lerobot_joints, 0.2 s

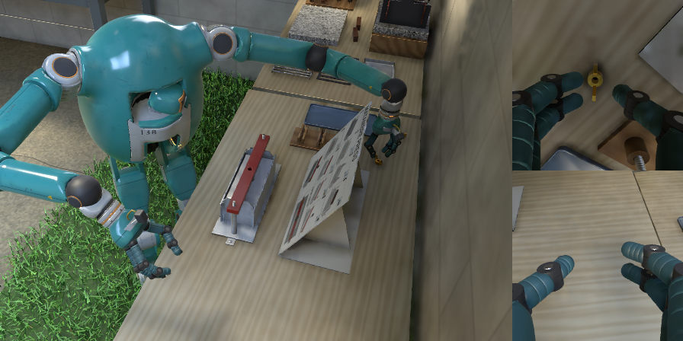R joints 76 68 -52 95 83 -42 92, 655 -174 179, 60 52 -61, 65 -76 0, 45, tips 0 -31 146, 12 30 146, -12 31 146. L joints 42 76 -12 67 -107 96 -108, 461 608 50, 0 2 -100, -17 -98 -2, 28, tips 0 23 146, 12 -21 146, -12 -22 146. Torso joints 448. Base. Camera 1336 -353 1066, -64 37 -67, 48 88 3
{"right_j1.pos": 76.1, "right_j2.pos": 68.1, "right_j3.pos": -51.6, "right_j4.pos": 95.0, "right_j5.pos": 83.1, "right_j6.pos": -41.9, "right_j7.pos": 92.4, "right_grip.pos": 35, "right_thumb_x.pos": 0.0, "right_thumb_y.pos": -31.4, "right_thumb_z.pos": 145.5, "right_index_x.pos": 11.5, "right_index_y.pos": 30.2, "right_index_z.pos": 146.3, "right_middle_x.pos": -11.5, "right_middle_y.pos": 30.6, "right_middle_z.pos": 146.4, "left_j1.pos": 41.8, "left_j2.pos": 76.1, "left_j3.pos": -12.1, "left_j4.pos": 66.7, "left_j5.pos": -107.2, "left_j6.pos": 95.5, "left_j7.pos": -107.8, "left_grip.pos": 22, "left_thumb_x.pos": 0.0, "left_thumb_y.pos": 23.1, "left_thumb_z.pos": 145.6, "left_index_x.pos": 11.5, "left_index_y.pos": -21.4, "left_index_z.pos": 146.4, "left_middle_x.pos": -11.5, "left_middle_y.pos": -21.7, "left_middle_z.pos": 146.4, "t1.pos": 448.1, "forward.pos": 0.0, "left.pos": 0.0, "turn_left.pos": 0.0}

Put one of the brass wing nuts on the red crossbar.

{"right_j1.pos": 76.1, "right_j2.pos": 68.1, "right_j3.pos": -51.6, "right_j4.pos": 94.9, "right_j5.pos": 83.2, "right_j6.pos": -41.9, "right_j7.pos": 92.4, "right_grip.pos": 35, "right_thumb_x.pos": 0.0, "right_thumb_y.pos": -31.7, "right_thumb_z.pos": 145.3, "right_index_x.pos": 11.5, "right_index_y.pos": 30.5, "right_index_z.pos": 146.3, "right_middle_x.pos": -11.5, "right_middle_y.pos": 30.4, "right_middle_z.pos": 146.4, "left_j1.pos": 41.2, "left_j2.pos": 74.8, "left_j3.pos": -12.9, "left_j4.pos": 65.8, "left_j5.pos": -107.9, "left_j6.pos": 93.6, "left_j7.pos": -108.0, "left_grip.pos": 22, "left_thumb_x.pos": 0.0, "left_thumb_y.pos": 22.9, "left_thumb_z.pos": 145.1, "left_index_x.pos": 11.5, "left_index_y.pos": -21.7, "left_index_z.pos": 146.4, "left_middle_x.pos": -11.5, "left_middle_y.pos": -21.9, "left_middle_z.pos": 146.5, "t1.pos": 448.1, "forward.pos": 0.0, "left.pos": -0.1, "turn_left.pos": 0.0}
